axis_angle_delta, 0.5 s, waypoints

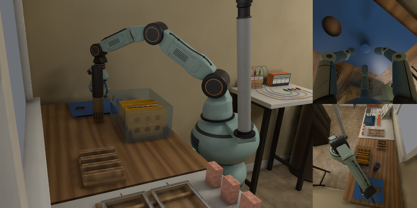R 539 -287 86, -1 0 -100, -95 -32 1, 54, tips 0 -35 146, 30 17 147, -31 17 146. Base. Camera 384 1204 553, -10 -94 -33, -99 10 4

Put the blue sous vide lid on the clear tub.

position: 0.5 -0.1 -1.0; rotation: -0.35 -0.86 -0.38 0.8; gripper: 5.4; thumb: 0.0 0.0 0.0; index: 0.0 0.0 0.0; middle: 0.0 0.0 0.0
base: 0.0 0.0 0.0
